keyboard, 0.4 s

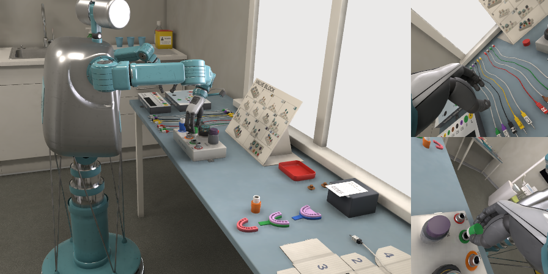R -27 603 1658, 0 100 0, -54 0 -84, 22, tips 15 28 124, 24 65 125, 7 65 125. L -177 551 2076, 0 100 0, -93 0 -37, 34, tips 15 -22 124, 24 -72 125, 6 -71 125. Base. Camera 716, 1 36 93, 100 -3 0

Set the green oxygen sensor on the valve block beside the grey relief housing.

R> f3 w1 x15 middle -1 -1 -1
